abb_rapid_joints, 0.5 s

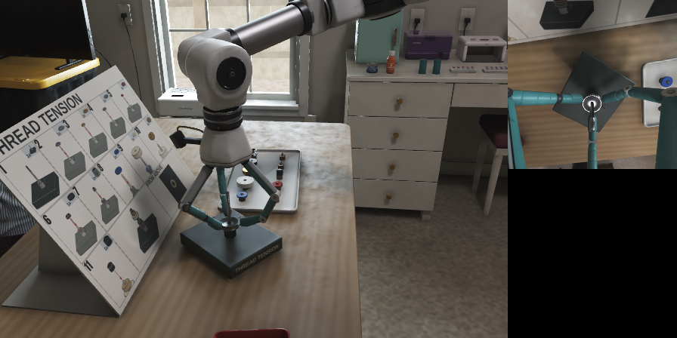R joints 74 24 -92 73 -102 78 -11, 569 -43 30, 0 0 -100, -48 -88 0, 37, tips 0 -25 167, 22 13 167, -22 12 167. Torso joints 469. Base. Camera 300 582 494, 30 -84 -45, -95 -32 -3
MoveAbsJ [74.3,23.8,-92.3,72.6,-101.9,77.5,-11.0], vmax, fine, tool0;
g_MoveTo 37.1;
Set_thumb [0.0,-24.9,167.2];
Set_index [21.5,12.8,167.3];
Set_middle [-21.6,12.2,167.2];
Set_torso [469.2];
Set_base [0.0,0.0,0.0];

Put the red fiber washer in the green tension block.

MoveAbsJ [78.0,25.0,-90.8,76.0,-99.7,81.7,-9.6], vmax, fine, tool0;
Set_thumb [0.0,-24.7,166.6];
Set_index [21.6,13.0,167.2];
Set_middle [-21.3,11.6,167.1];
Set_base [0.1,0.0,0.0];
